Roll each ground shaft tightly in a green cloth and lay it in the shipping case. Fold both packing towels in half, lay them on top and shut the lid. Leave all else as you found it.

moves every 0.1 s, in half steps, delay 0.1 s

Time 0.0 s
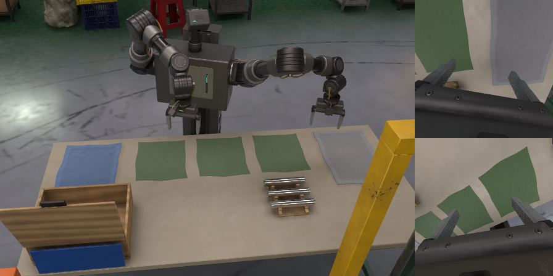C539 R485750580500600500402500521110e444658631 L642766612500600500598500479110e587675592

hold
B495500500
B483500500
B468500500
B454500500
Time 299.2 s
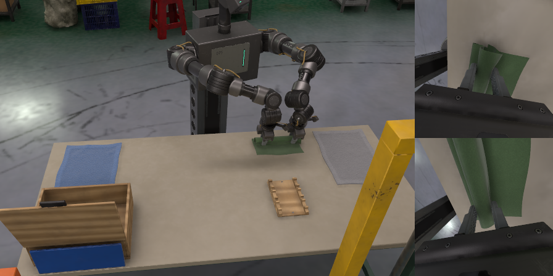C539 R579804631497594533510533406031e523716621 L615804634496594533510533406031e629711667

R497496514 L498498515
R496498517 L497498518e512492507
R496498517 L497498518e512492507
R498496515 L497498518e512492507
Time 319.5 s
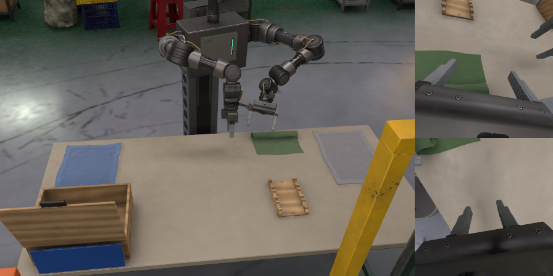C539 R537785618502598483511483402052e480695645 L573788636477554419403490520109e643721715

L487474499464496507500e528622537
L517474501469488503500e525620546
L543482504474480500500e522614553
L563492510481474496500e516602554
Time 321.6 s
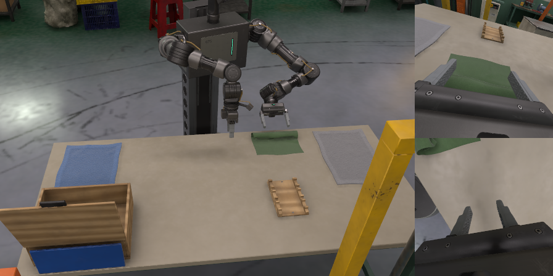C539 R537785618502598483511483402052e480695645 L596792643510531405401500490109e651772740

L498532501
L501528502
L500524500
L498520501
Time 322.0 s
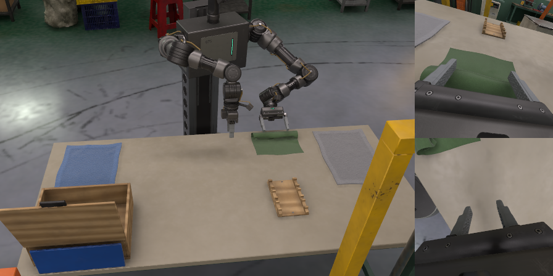C539 R537785618502598483511483402052e480695645 L596798643510531405401500490109e649776741

L498514501
L500510500
hold
hold
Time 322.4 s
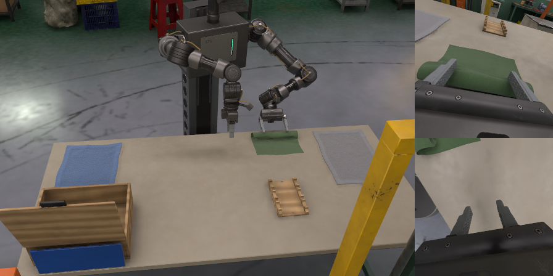C539 R537785618502598483511483402052e480695645 L595800643510531405401500490109e648778741

hold
hold
L500504500
L500506500
hold
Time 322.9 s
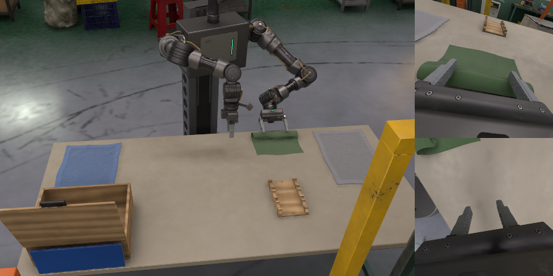C539 R537785618502598483511483402052e480695645 L595801643510530405401500490109e648778741

hold
L501508497
L500508493
L501508487
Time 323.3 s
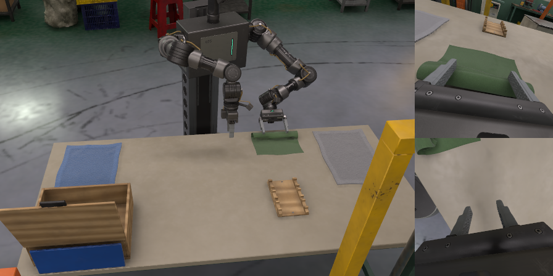C539 R537785618502598483511483402052e480695645 L595801642510530405401500490109e648778741

L502508485
L503508482504500502500
L503508479
L502508477
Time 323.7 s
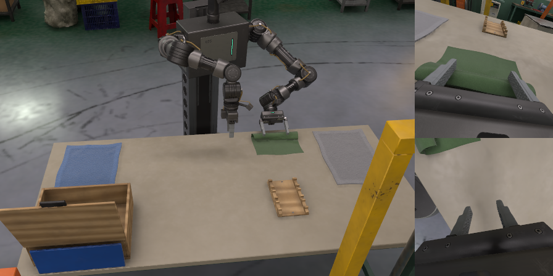C539 R537785618502598483511483402052e480695645 L596801639510531405401500490109e647777740

L502506477503500501500
L503508479
L503506479504500502500
L503506479
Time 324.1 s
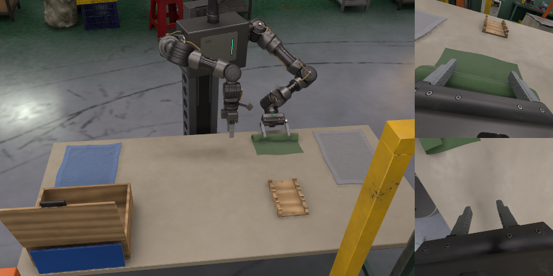C539 R537785618502598483511483402052e480695645 L596802635510532406401500490109e647776738

L502508477503500501500
L502506477503500501500
L502506477
L503506479503500501500
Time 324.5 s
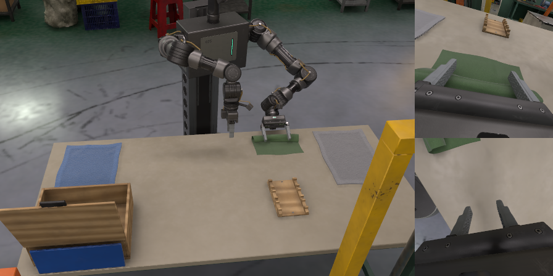C539 R537785618502598483511483402052e480695645 L597803630510534406401500490109e646775736

L503506479
L503506479
L502506477501500502500
L502506477503500501500
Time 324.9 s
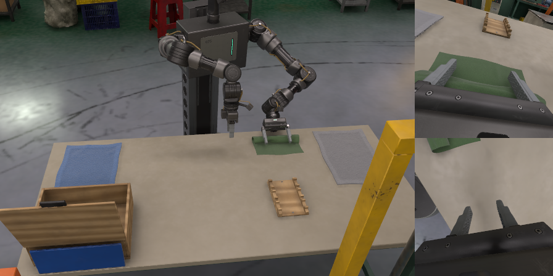C539 R537785618502598483511483402052e480695645 L597804626510535407401500490109e645775734

L502506477
L502504477
L502504480501500502500
L503504482
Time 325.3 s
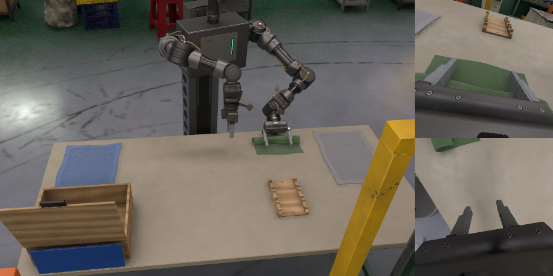C539 R537785618502598483511483402052e480695645 L598805621510536407401500490109e643775731

L501504483
L500504486
L501506490503500501500
L502508492
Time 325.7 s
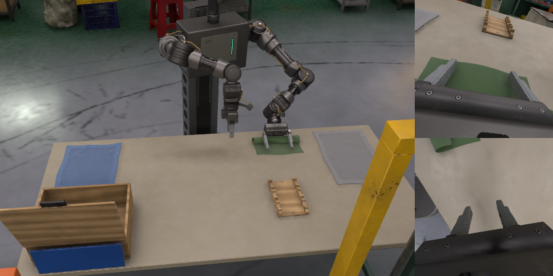C539 R537785618502598483511483402052e480695645 L598806618509537407401500490109e641775729

L501508494
L499508498
L500508500
hold
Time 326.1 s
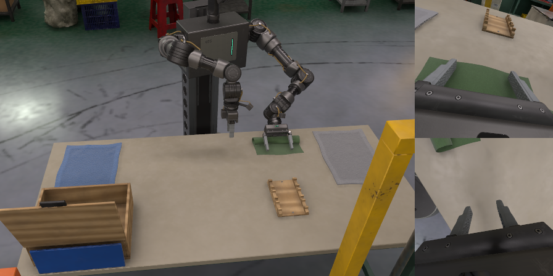C539 R537784618502598483511483402052e480695645 L598807617509538408400500490109e640775729

hold
L502498499
L500496500
L500488504496498500500
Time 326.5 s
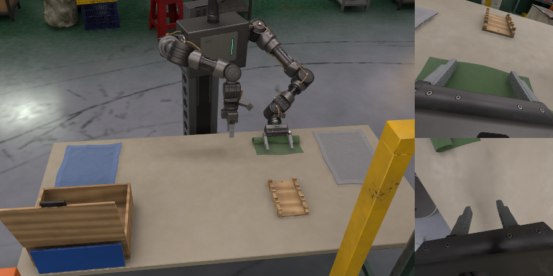C539 R537785618502598483511483402052e480695645 L598807617509538408400500490109e640775729

L500482514
L497480525496500500500
L499482532494500499500
L497484535494500499500
